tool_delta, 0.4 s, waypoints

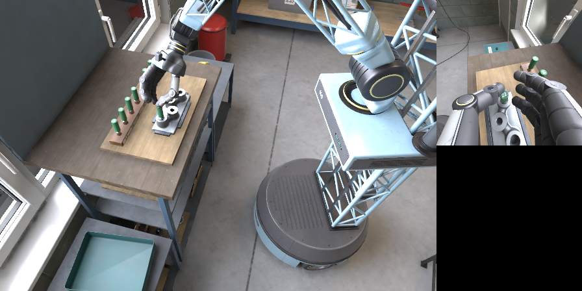R -209 766 752, -41 66 -63, -85 -2 53, 22, tips 0 -22 176, 30 17 177, 0 23 179, -30 17 177. Base. Camera 1771, 1 81 59, 100 -2 0

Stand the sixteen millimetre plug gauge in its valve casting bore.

R548598548501500501515t500491500i500511501m500506499r500511501
